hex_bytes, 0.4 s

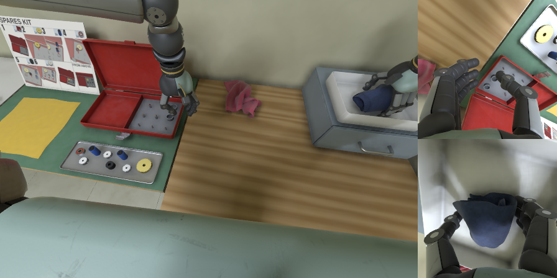R 597 419 428, 12 98 17, 19 15 -97, 92, tips 0 -56 145, 23 54 147, 0 54 147, -23 64 144. L -94 415 375, -1 100 0, -94 -1 -35, 31, tips 0 25 145, 23 -23 146, 0 -23 147, -23 -23 147. Base. Camera 586, 0 85 53, 100 0 0

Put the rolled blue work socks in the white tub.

80179548B7FD80080C4358008008008008008008008008008008008008028007FF800800800C26800800800800800800800800800800800800800800800
